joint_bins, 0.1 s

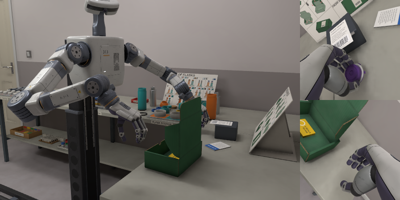R joints 14 55 -6 108 64 -69 -6, 528 -353 963, 5 2 -100, 90 43 5, 40, tips 15 19 124, 21 75 125, 4 74 125, -13 75 122, -27 76 110. L joints 37 57 -61 113 24 -71 73, 521 283 856, 0 0 -100, -96 -26 0, 38, tips 15 -20 124, 21 -74 126, 4 -73 125, -12 -67 122, -28 -69 109. Torso joints 744. Base. Camera 1060 -1052 1280, -53 82 -20, 84 55 0

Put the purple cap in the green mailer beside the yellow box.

128 128 128 128 128 128 128 107 128 128 128 128 128 128 128 128 128 128 128 128 128 128 128 128 128 128 128 128 128 128 63 128 128 128 128 128 128 128 128 128 128 128 128 128 128 128 128 128 128 128
